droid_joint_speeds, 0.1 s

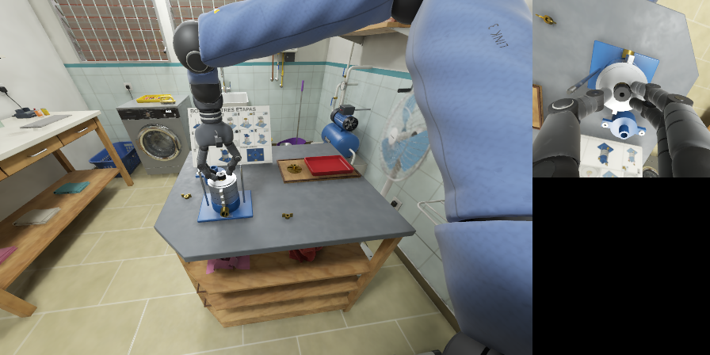R joints 128 17 -110 108 -71 32 82, 671 31 165, 0 0 -100, -14 99 0, 29, tips 0 -27 177, 15 25 178, -15 25 178. Torso joints 495. Base. Head -12 36. Camera 142 -21 507, 79 -16 -58, -20 -98 0

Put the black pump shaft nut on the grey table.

[-0.08, 0.02, 0.14, 0.00, -0.14, -0.09, 1.83, 0.81, 0.000, 0.000, 0.000, 0.000, 0.000, 0.000, 0.000, 0.000, 0.000, -0.003, 0.000, 0.000, 0.00, 0.00, 0.00]
